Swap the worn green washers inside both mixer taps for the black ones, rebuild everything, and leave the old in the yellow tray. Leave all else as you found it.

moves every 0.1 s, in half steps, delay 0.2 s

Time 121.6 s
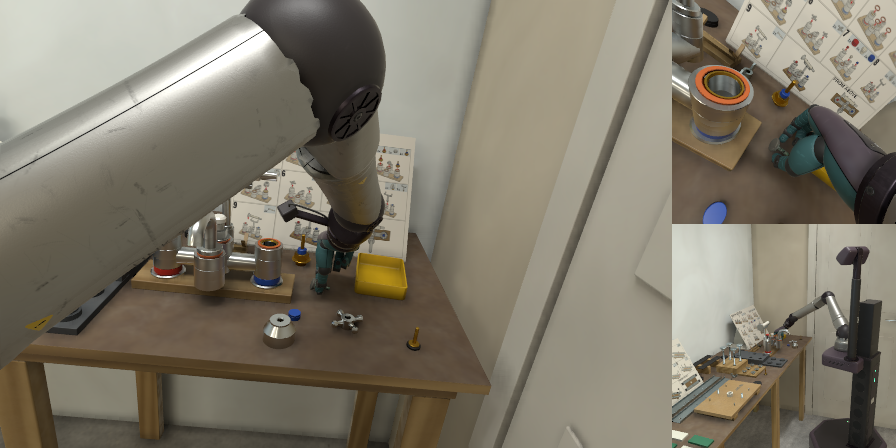C522 R505602422491600503494496600010t515528624i515562625m506544574r490540566l479539559e496506320

Rt500501500
hold
R499500497
Rt500505500i500496500
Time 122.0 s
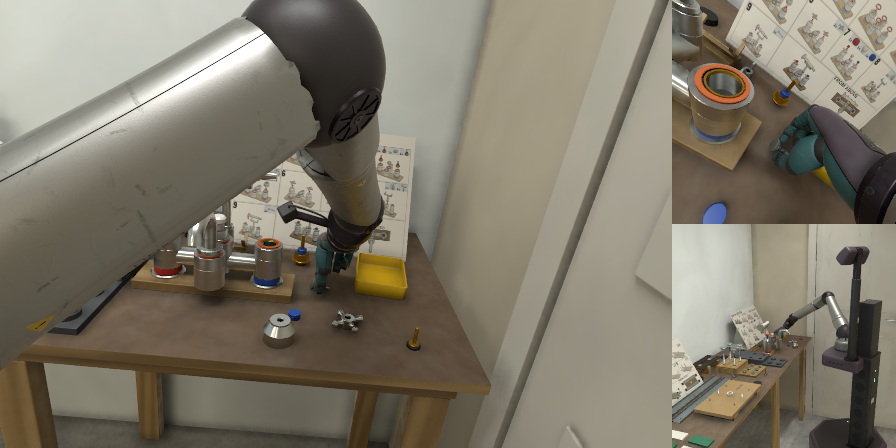C522 R505602422491600503494496600008t515531624i516563625m506544574r490540566l479539559e496506320

hold
Rt500505500i500495500
Rt500505500i501495500
Rt500505500i501495500
Rt500506500i501495500
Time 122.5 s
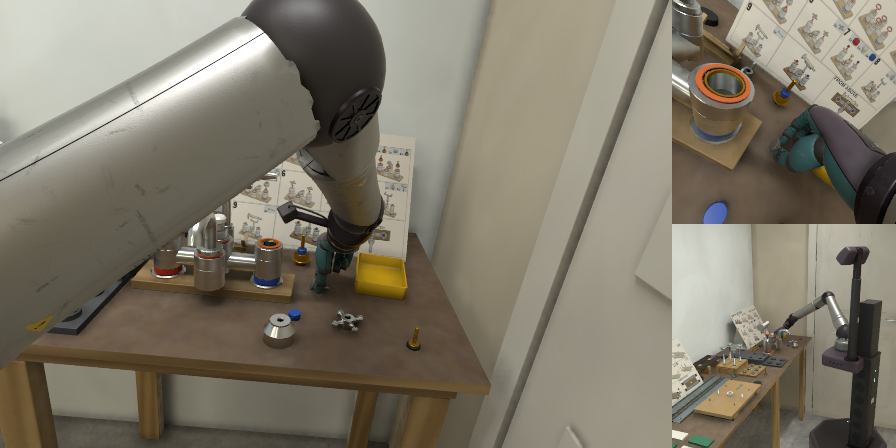C522 R505602422491600503494496600001t515535625i516558625m506544574r490540566l479539559e496506320

Rt499506500i500495500
Rt500505498i500496498
Rt500509496i501492496m500500498r500501498l500501498
Rt501513495i502489495m500500497r500500497l501500497
